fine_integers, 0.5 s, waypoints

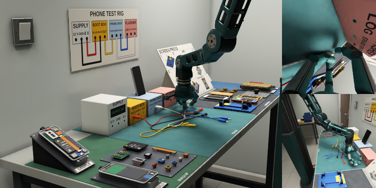R 463 -260 11, 26 -61 -75, 29 -69 66, 27, tips 0 11 137, 24 14 152, -24 14 153. Base. Camera -381 1265 454, 57 -79 -22, -81 -59 -1
46329,-26009,1106,23751,4778,1806,2734,0,1114,13663,2374,1371,15247,-2370,1368,15278,0,0,0

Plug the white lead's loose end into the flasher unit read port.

46270,-26118,783,23760,4790,1786,2165,0,-252,13440,2377,1372,15313,-2387,1391,15249,15,0,-3
